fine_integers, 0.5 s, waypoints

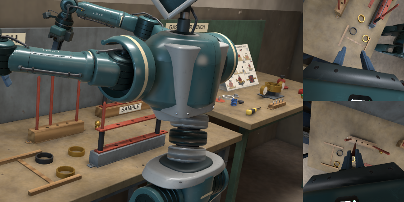R 605 41 357, 20 12 -97, 50 -87 -1, 11. L 458 339 324, -2 -46 -89, -96 -24 14, 44. Base. Camera -724 988 700, 62 -73 -29, -73 -67 12
60489,4090,35747,-29497,-7859,-3558,1142,45772,33914,32352,21742,-16435,3777,4420,0,0,0

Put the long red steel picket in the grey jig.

55738,3927,36369,-29479,-7860,-3521,0,45706,33923,32366,21748,-16439,3779,4420,0,2,0
